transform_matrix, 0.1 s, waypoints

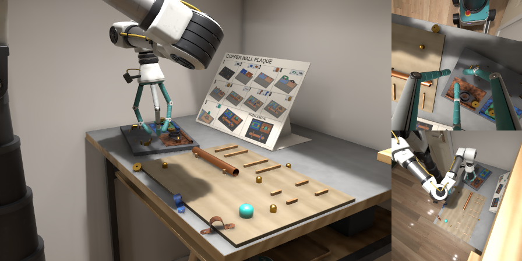R 439 -92 71, 0 -13 -99, 53 84 -11, 36, tips 0 -25 199, 21 12 199, -21 12 200. Base. Camera -274 -927 406, 69 66 -29, 69 -73 -1
matrix: -0.847 0.532 -0.004 0.439 0.528 0.839 -0.133 -0.092 -0.067 -0.114 -0.991 0.071; gripper: 0.036; thumb: 0.000 -0.025 0.199; index: 0.021 0.012 0.199; middle: -0.021 0.012 0.200
base: 0.000 0.000 0.000

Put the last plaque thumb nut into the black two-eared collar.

matrix: -1.000 0.020 -0.012 0.396 0.022 0.982 -0.189 -0.111 0.008 -0.189 -0.982 0.072; middle: -0.021 0.012 0.199
